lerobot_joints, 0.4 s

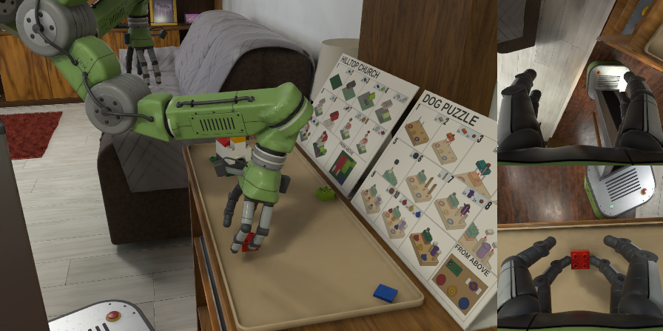R joints 47 -14 39 74 108 153 -1, 258 -439 51, -29 12 -95, 38 92 0, 70, tips 19 -43 145, 18 43 145, -18 22 147, -18 -22 147. L joints 21 -35 77 73 65 -154 134, 392 320 190, 0 0 -100, 0 -100 0, 126, tips 18 74 147, 18 -74 147, -18 -74 147, -18 74 147. Torso joints 757. Base. Camera -147 -1058 523, 52 75 -41, 83 -56 0
{"right_j1.pos": 47.4, "right_j2.pos": -14.2, "right_j3.pos": 38.8, "right_j4.pos": 73.7, "right_j5.pos": 107.5, "right_j6.pos": 152.9, "right_j7.pos": -1.4, "right_grip.pos": 56, "right_thumb_x.pos": 18.8, "right_thumb_y.pos": -43.0, "right_thumb_z.pos": 145.1, "right_index_x.pos": 18.4, "right_index_y.pos": 43.0, "right_index_z.pos": 145.4, "right_middle_x.pos": -18.4, "right_middle_y.pos": 21.7, "right_middle_z.pos": 147.4, "right_ring_x.pos": -18.4, "right_ring_y.pos": -22.0, "right_ring_z.pos": 147.5, "left_j1.pos": 21.5, "left_j2.pos": -34.9, "left_j3.pos": 76.8, "left_j4.pos": 73.1, "left_j5.pos": 65.1, "left_j6.pos": -153.9, "left_j7.pos": 133.6, "left_grip.pos": 100, "left_thumb_x.pos": 18.4, "left_thumb_y.pos": 74.0, "left_thumb_z.pos": 146.6, "left_index_x.pos": 18.4, "left_index_y.pos": -74.1, "left_index_z.pos": 146.5, "left_middle_x.pos": -18.4, "left_middle_y.pos": -74.1, "left_middle_z.pos": 146.5, "left_ring_x.pos": -18.4, "left_ring_y.pos": 74.1, "left_ring_z.pos": 146.5, "t1.pos": 757.3, "forward.pos": 0.0, "left.pos": 0.0, "turn_left.pos": 0.0}

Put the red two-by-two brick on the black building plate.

{"right_j1.pos": 30.7, "right_j2.pos": -12.5, "right_j3.pos": 52.7, "right_j4.pos": 60.4, "right_j5.pos": 100.3, "right_j6.pos": 165.2, "right_j7.pos": 1.4, "right_grip.pos": 56, "right_thumb_x.pos": 18.8, "right_thumb_y.pos": -43.0, "right_thumb_z.pos": 145.1, "right_index_x.pos": 18.4, "right_index_y.pos": 43.1, "right_index_z.pos": 145.3, "right_middle_x.pos": -18.4, "right_middle_y.pos": 9.2, "right_middle_z.pos": 144.4, "right_ring_x.pos": -18.4, "right_ring_y.pos": -8.3, "right_ring_z.pos": 143.5, "left_j1.pos": 21.5, "left_j2.pos": -34.9, "left_j3.pos": 76.9, "left_j4.pos": 73.1, "left_j5.pos": 65.1, "left_j6.pos": -154.0, "left_j7.pos": 133.6, "left_grip.pos": 100, "left_thumb_x.pos": 18.4, "left_thumb_y.pos": 74.0, "left_thumb_z.pos": 146.6, "left_index_x.pos": 18.4, "left_index_y.pos": -74.1, "left_index_z.pos": 146.5, "left_middle_x.pos": -18.4, "left_middle_y.pos": -74.1, "left_middle_z.pos": 146.5, "left_ring_x.pos": -18.4, "left_ring_y.pos": 74.1, "left_ring_z.pos": 146.5, "t1.pos": 757.3, "forward.pos": -0.1, "left.pos": 0.0, "turn_left.pos": 0.0}
